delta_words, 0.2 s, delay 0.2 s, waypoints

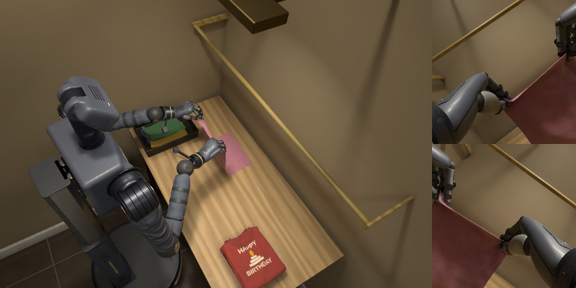R 66 1189 862, 54 67 51, 49 -74 47, 0, tips 15 42 125, 22 52 126, 3 49 126, -13 47 122, -28 49 110. L -25 1187 1032, 72 67 17, -65 74 -16, 0, tips 14 -38 125, 23 -49 125, 4 -47 125, -13 -47 121, -28 -48 109. Base. Camera 2248, 3 81 59, 100 -4 0

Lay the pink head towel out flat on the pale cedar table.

R left 8 down 8 near 4t502521492i498486495m501493496r500501500 L left 9 down 8 near 4 tipaway 0 open 1t503480492i497511495m500504498l500499500 B500500500
